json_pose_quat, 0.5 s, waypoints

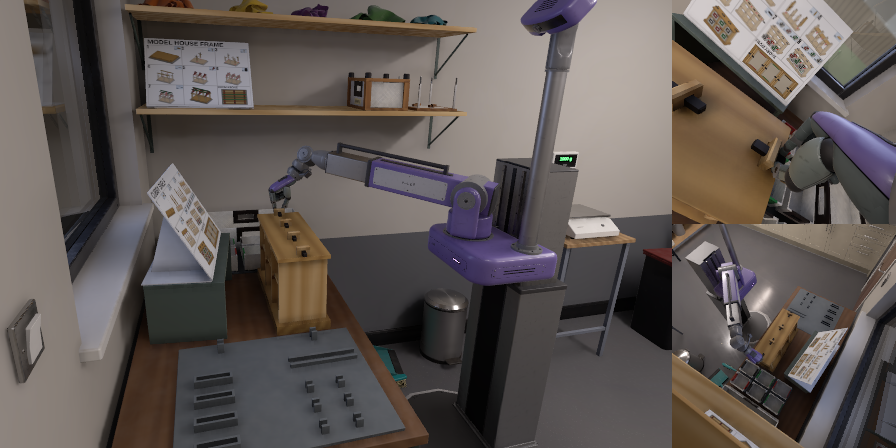R 609 -421 269, 1 2 -100, 100 -3 1, 0, tips 16 38 122, 16 64 123, 7 32 70, -8 29 64, -17 31 56. Base. Camera 869 1222 757, -27 -91 -31, -96 28 3
{"arm": {"position": [0.609, -0.421, 0.269], "rotation": [0.004, -0.718, -0.696, -0.008], "gripper": 0.000, "thumb": [0.016, 0.038, 0.122], "index": [0.016, 0.064, 0.123], "middle": [0.007, 0.032, 0.070], "ring": [-0.008, 0.029, 0.064], "little": [-0.017, 0.031, 0.056]}, "base": [0.000, 0.000, 0.000]}

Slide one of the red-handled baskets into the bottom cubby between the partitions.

{"arm": {"position": [0.610, -0.421, 0.269], "gripper": 0.010, "thumb": [0.016, 0.027, 0.121], "index": [0.015, 0.070, 0.123], "middle": [0.007, 0.033, 0.079], "ring": [-0.008, 0.030, 0.074], "little": [-0.017, 0.031, 0.064]}}
